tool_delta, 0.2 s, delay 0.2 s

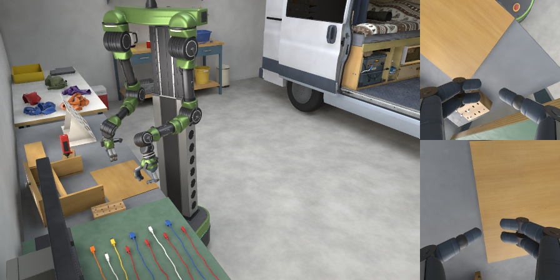R -609 997 1808, 8 99 -11, 54 -14 -83, 27, tips 0 -21 127, 12 23 129, -12 23 129. L -351 949 1482, -33 94 -2, 86 29 -41, 26, tips 0 22 126, 12 -21 129, -12 -21 129. Base. Camera 1045, 0 43 90, 100 1 0

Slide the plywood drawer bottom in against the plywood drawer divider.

R500500500500500500502t500498503i500500502m500500502 L509458553490526550500t500503503i500498502m500498502 B500500500
